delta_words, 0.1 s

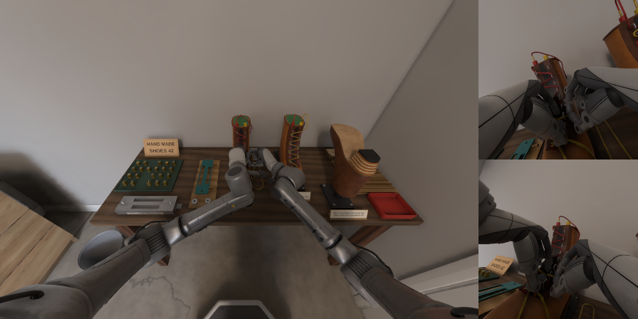R 40 510 566, -71 56 42, -12 -69 71, 0, tips 19 45 122, 21 58 123, 7 48 67, -11 47 60. L 14 507 559, 12 80 59, 21 56 -80, 5, tips 17 -36 122, 19 -66 124, 7 -47 77, -11 -43 71. Base. Head 0 42. Camera 616, 0 67 74, 100 0 0

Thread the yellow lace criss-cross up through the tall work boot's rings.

R right 0t501509496i501491495m500500500r500500500 L right 1 tipaway 0 open 4t499504501i500501499m500500502r500500500 B500500500
